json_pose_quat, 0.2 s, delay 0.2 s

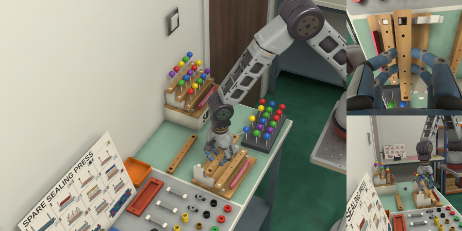R 647 348 99, 1 0 -100, 100 -6 1, 20, tips 19 -18 146, 18 18 146, -18 19 146, -18 -18 146. Base. Camera 158 1352 1350, 41 -61 -68, -86 -51 -7
{"arm": {"position": [0.647, 0.348, 0.099], "rotation": [0.003, 0.728, 0.685, 0.003], "gripper": 0.020, "thumb": [0.019, -0.018, 0.146], "index": [0.018, 0.018, 0.146], "middle": [-0.018, 0.019, 0.146], "ring": [-0.018, -0.018, 0.146]}, "base": [0.000, 0.000, 0.000]}

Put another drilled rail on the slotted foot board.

{"arm": {"position": [0.650, 0.349, 0.096], "rotation": [-0.001, 0.728, 0.685, 0.007], "gripper": 0.005, "thumb": [0.019, -0.004, 0.140], "index": [0.018, -0.004, 0.137], "middle": [-0.018, -0.003, 0.137], "ring": [-0.018, 0.003, 0.137]}}
